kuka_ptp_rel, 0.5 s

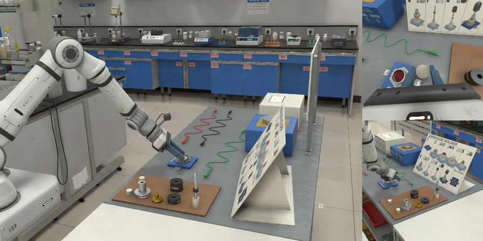R joints -58 42 104 -101 27 -50, 499 510 74, 68 25 -68, 35 -94 0, 37. Torso joints 515. Base. Camera 1007 -760 677, -35 88 -32, 93 36 -4

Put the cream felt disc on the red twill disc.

PTP_REL {A1 -4.49, A2 4.54, A3 -7.73, A4 10.10, A5 2.35, A6 -7.34}
GRIP(34.9)
